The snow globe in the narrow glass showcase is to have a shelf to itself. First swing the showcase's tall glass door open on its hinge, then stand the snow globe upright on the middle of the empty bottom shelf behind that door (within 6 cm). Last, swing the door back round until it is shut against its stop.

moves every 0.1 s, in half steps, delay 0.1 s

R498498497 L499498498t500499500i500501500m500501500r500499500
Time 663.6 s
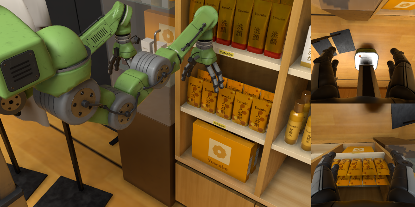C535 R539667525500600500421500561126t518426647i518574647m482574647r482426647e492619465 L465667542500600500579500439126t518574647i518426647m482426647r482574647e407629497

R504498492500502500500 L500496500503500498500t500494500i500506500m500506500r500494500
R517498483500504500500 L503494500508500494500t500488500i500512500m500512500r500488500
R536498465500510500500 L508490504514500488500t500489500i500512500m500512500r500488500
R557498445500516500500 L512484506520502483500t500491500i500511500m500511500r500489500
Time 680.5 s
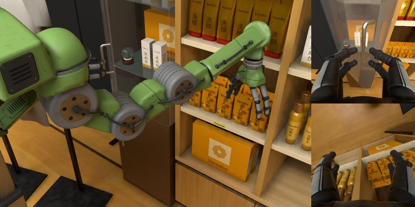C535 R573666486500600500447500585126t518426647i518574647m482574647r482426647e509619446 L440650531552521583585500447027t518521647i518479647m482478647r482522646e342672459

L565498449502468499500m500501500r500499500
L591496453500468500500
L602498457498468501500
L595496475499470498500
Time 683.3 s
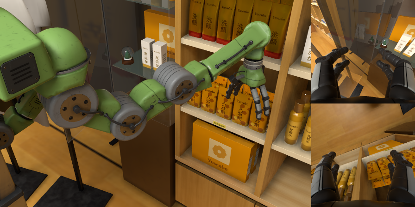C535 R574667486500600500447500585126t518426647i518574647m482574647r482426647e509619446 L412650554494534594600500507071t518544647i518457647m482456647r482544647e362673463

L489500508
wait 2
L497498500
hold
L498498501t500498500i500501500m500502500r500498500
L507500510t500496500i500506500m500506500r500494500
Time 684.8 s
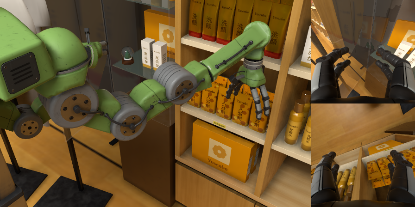C535 R574667486500600500447500585126t518426647i518574647m482574647r482426647e509619446 L432650578489529595599501511068t518542647i518458647m482459647r482541647e387672481

L569500576507500500500
L569498576507500500500
L569500576507500500500
L565500574506500501500
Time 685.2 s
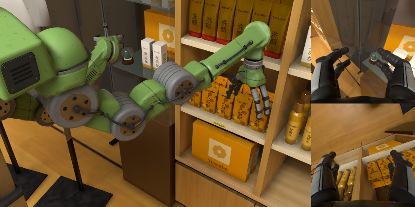C535 R574667486500600500447500585126t518426647i518574647m482574647r482426647e509619446 L447650594487524596599500513068t518542647i518458647m482459647r482541647e401666492

L560500568504500499500
L546498551504500499500
L530498532
L512498514
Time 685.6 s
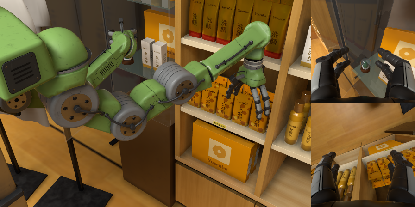C535 R574667486500600500447500585126t518426647i518574647m482574647r482426647e509619446 L458650607485521597599501515068t518542647i518458647m482459647r482541647e410659500

hold
hold
L497500500
hold
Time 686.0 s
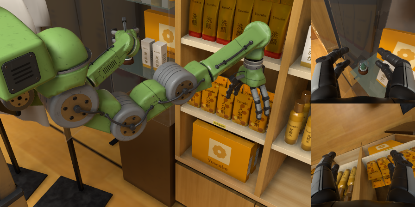C535 R574667486500600500447500585126t518426647i518574647m482574647r482426647e509619446 L459650608486521597599500514068t518542647i518458647m482459647r482541647e410659501

R497506500 L497508500
R497518500e505522504 L497518500e505526504
R496534498e505538504 L497534500e505542504
R496546498e502548503 L497546500e505552504
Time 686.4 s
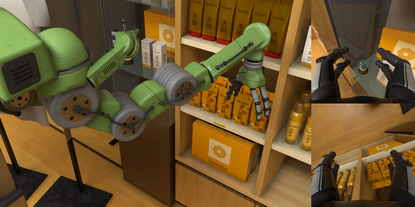C535 R574670486500600500447500585126t518426647i518574647m482574647r482426647e509624446 L459653608486521597599500514068t518542647i518458647m482459647r482541647e411664501

R497552500e502552503 L497554500e501550502
R497558500e502556503 L497558500e500550500
R496552498e502552503 L497554500e501548502
R496546498e502548503 L497546500e501546502
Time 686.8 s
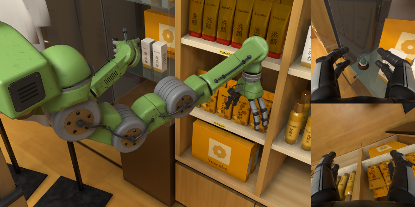C535 R574682486500600500447500585126t518426647i518574647m482574647r482426647e509635446 L460665608486521597599500514068t518542647i518458647m482459647r482541647e410675501

R496540498e502542503 L496542498e502544503
R496542501e502542503 L496544498e501542502
R496540501e502542503 L497542500e502540503
R497540500e502542503 L497540500e504540502
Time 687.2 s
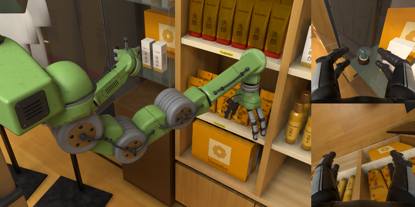C535 R574691486500600500447500585126t518426647i518574647m482574647r482426647e509644446 L459675608486521597599500514068t518542647i518458647m482459647r482541647e410684501

R496536498e504538502 L497536500e504540502
R496528498e504532502 L497528500e505536504
Re502518503 L497514500e505522504
R497500500
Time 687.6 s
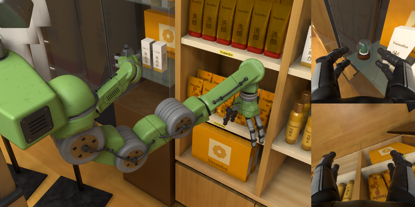C535 R574698486500600500447500585126t518426647i518574647m482574647r482426647e509651446 L459682608486521597599500514068t518542647i518458647m482459647r482541647e411692501

hold
hold
hold
L497502510
